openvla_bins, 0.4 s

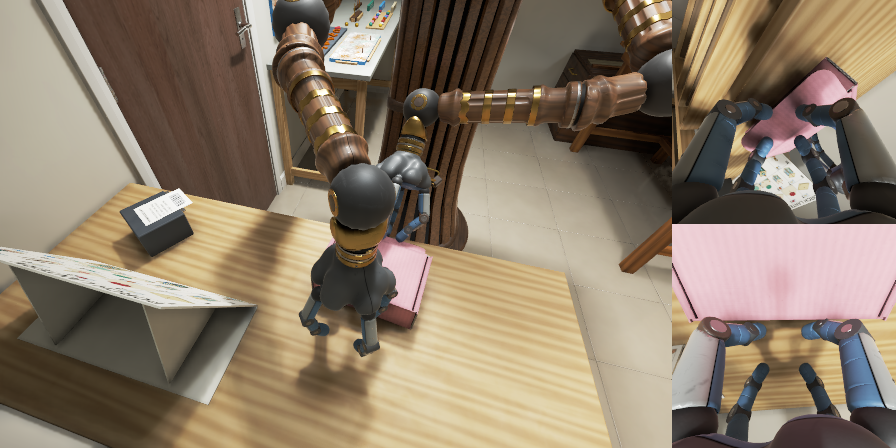R 23 176 571, -3 74 67, 37 63 -68, 76, tips 0 -48 179, 46 1 179, 0 48 179, -47 0 179. L 114 15 714, -27 96 11, 92 29 -25, 56, tips 0 36 178, 36 0 179, -1 -39 179, -37 0 179. Base. Camera 1396, 0 -69 -73

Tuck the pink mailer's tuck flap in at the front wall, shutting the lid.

128 128 128 128 128 128 99 128 128 128 128 128 128 128 128 128 128 128 128 128 128 128 126 130 131 17 128 114 122 107 128 118 128 148 118 148 128 118 128 128 128
